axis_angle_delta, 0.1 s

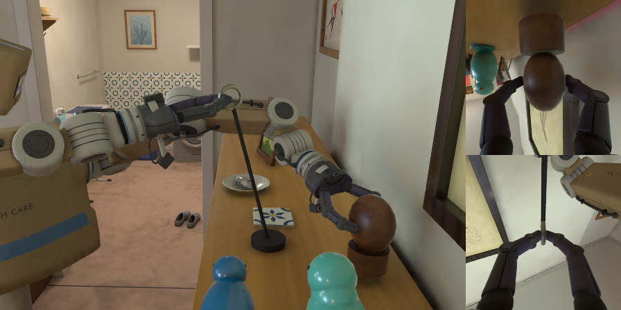R 442 294 1669, 32 93 19, -94 33 0, 0, tips 0 -8 145, 0 7 147. L 674 423 1475, 92 -24 -31, 25 97 0, 62, tips 0 40 146, 0 -38 146. Camera 980 -194 1797, -69 66 -30, 69 72 1

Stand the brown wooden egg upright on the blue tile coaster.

right position: 0.0 0.0 0.0; thumb: 0.0 0.9 -0.4; index: 0.0 -1.1 -0.5
left position: -4.3 1.3 0.1; rotation: 0.13 0.31 0.94 1.0; gripper: 4.7; thumb: 0.0 -2.2 -0.4; index: 0.0 3.2 -0.8
